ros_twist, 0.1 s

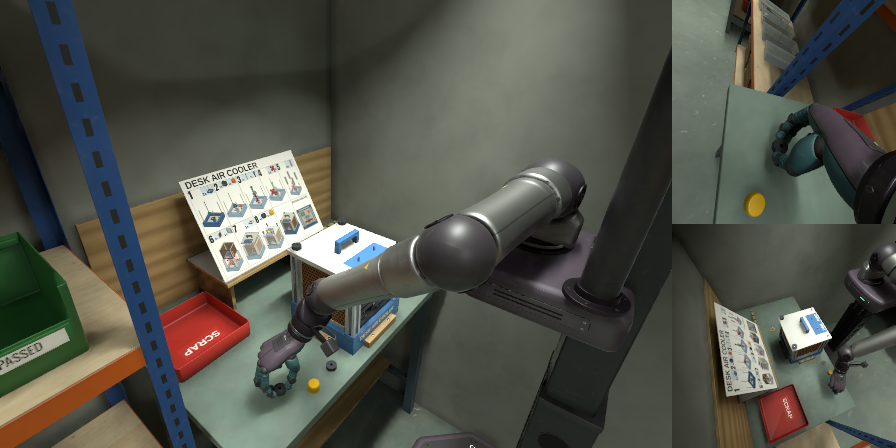R 410 413 55, 0 0 -100, 49 87 0, 20, tips 15 29 124, 24 63 125, 7 63 125, -10 40 59, -21 39 53. Base. Camera -19 760 735, 55 -70 -46, -78 -62 1

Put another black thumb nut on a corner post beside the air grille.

twist: {linear: {x: -0.015, y: -0.119, z: 0.238}, angular: {x: 0.05, y: 0.02, z: 0.10}}
gripper: {position: 0.005}
thumb: {thumb_x: 0.000, thumb_y: 0.000, thumb_z: 0.000}
index: {index_x: 0.000, index_y: 0.000, index_z: 0.000}
middle: {middle_x: 0.000, middle_y: 0.000, middle_z: 0.000}
ring: {ring_x: 0.000, ring_y: 0.000, ring_z: 0.000}
little: {little_x: 0.000, little_y: 0.000, little_z: 0.000}
cmd_vel: {linear: {x: 0.000, y: 0.000}, angular: {z: 0.00}}
